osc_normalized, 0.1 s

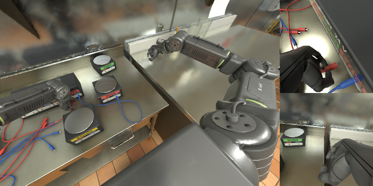R 561 -358 209, 21 50 -84, 94 -34 3, 10, tips 14 24 90, 15 55 91, 5 36 63, -8 34 55, -18 32 50. L 626 142 21, 33 -43 -84, 6 -88 47, 3, tips 15 -28 91, 16 -48 92, 5 -37 54, -8 -35 48, -18 -35 44. Base. Head -30 51. Camera 120 -40 553, 54 -32 -78, -51 -86 0

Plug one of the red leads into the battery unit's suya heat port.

[0.000, 0.000, 0.000, 0.000, 0.000, 0.000, 0.77, 0.000, 0.000, 0.000, 0.000, 0.000, 0.000, 0.000, 0.000, 0.000, 0.000, 0.000, 0.000, 0.000, 0.000, 0.000, 0.002, -0.002, 0.000, 0.001, 0.002, 0.004, 1.00, 0.000, 0.000, 0.000, 0.000, 0.000, 0.000, 0.000, 0.000, 0.000, 0.000, 0.000, 0.000, 0.000, 0.000, 0.000, 0.000, 0.000, 0.000, 0.000, 0.000]
